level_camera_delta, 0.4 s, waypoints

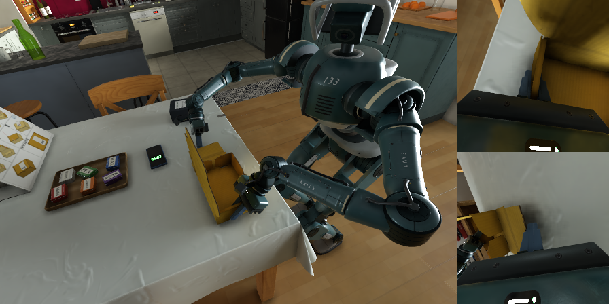R -177 607 719, 5 75 -66, -30 64 70, 0. L -41 610 401, -60 78 -17, -39 -11 91, 9. Base. Camera 1392, -6 66 75, 100 9 0

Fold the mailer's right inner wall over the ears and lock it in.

R508457482510500504500 L500505502487500495491 B500500500
